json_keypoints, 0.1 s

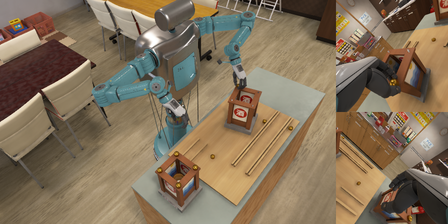R 400 -361 1156, 0 0 -100, 100 0 0, 46, tips 15 16 124, 21 77 125, 4 77 125. L 426 138 1053, -1 1 -100, -95 30 1, 20, tips 15 -27 125, 24 -61 125, 6 -64 125. Base. Camera 986 -939 2101, -52 45 -73, 73 68 -10
{"right": {"points": [400.0, -360.8, 1275.5, 367.1, -360.5, 1155.5, 433.2, -360.5, 1155.6], "thumb": [14.9, 16.1, 124.3], "index": [20.9, 77.0, 125.5], "middle": [4.4, 77.4, 125.4]}, "left": {"points": [427.0, 137.5, 1173.4, 407.2, 144.6, 1053.5, 445.5, 132.4, 1053.2], "thumb": [14.7, -27.1, 124.8], "index": [23.5, -60.7, 125.4], "middle": [6.0, -63.8, 125.0]}, "base": [0.0, 0.0, 0.000]}

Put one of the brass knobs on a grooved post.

{"right": {"points": [400.4, -361.1, 1275.2, 367.3, -360.9, 1155.2, 433.6, -360.9, 1155.3], "thumb": [15.0, 15.7, 124.4], "index": [20.9, 77.3, 125.5], "middle": [4.4, 76.9, 125.3]}, "left": {"points": [427.6, 138.9, 1173.4, 412.4, 152.1, 1053.5, 441.0, 126.6, 1053.2], "thumb": [14.3, -28.2, 124.5], "index": [23.4, -60.2, 125.3], "middle": [6.0, -63.1, 124.7]}, "base": [-0.1, 0.0, 0.000]}
